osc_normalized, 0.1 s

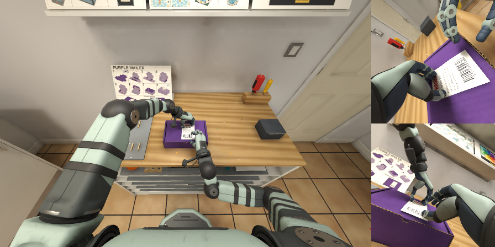R 495 -33 970, 67 36 -65, 74 -20 65, 25, tips 13 20 105, 18 59 105, 4 58 105, -11 59 102. L 601 -9 937, 1 -1 -100, -30 95 -1, 40, tips 12 -13 104, 18 -65 105, 3 -66 105, -11 -66 102. Base. Head 0 50. Camera 129 2 1523, 64 0 -77, 0 -100 0

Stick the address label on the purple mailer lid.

[0.009, -0.046, 0.001, -0.070, 0.067, 0.050, -0.06, 0.000, -0.011, 0.000, 0.000, 0.012, -0.002, 0.000, 0.011, -0.002, 0.000, 0.014, 0.000, 0.000, -0.006, 0.000, 0.000, 0.000, 0.000, -0.05, 0.000, 0.000, 0.000, 0.000, 0.000, 0.000, 0.000, 0.000, 0.000, 0.000, 0.000, 0.000, 0.000, 0.000, 0.000, 0.000, 0.000]
